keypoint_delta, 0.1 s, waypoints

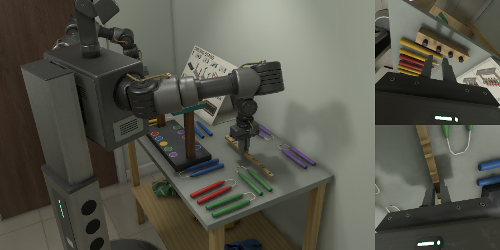R 193 867 1339, 0 100 0, -90 0 -43, 13. L -274 815 1868, 20 95 -22, 75 0 66, 23. Base. Camera 904, -2 48 88, 100 4 0

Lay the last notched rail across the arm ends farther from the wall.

R481407509490500494513501505 L500500500
